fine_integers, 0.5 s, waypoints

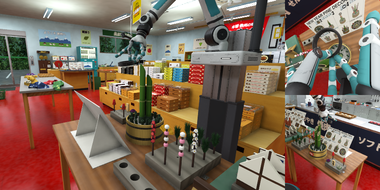R 587 -193 1191, 47 12 -88, -86 -16 -48, 8, tips 0 -14 147, 107 -35 135, 7 9 147, -7 9 147, -110 -36 132. Base. Camera 1084 580 1190, -58 -78 -22, -80 59 2
58695,-19322,119079,-20921,17210,-4145,829,0,-1361,14677,10681,-3458,13460,703,895,14703,-717,890,14710,-11003,-3592,13172,0,0,0

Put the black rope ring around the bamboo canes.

51352,-13273,123579,-20215,18164,-4836,589,0,-1199,14601,11159,-3622,12939,600,738,14650,-606,808,14642,-10994,-3597,13179,4,-18,1
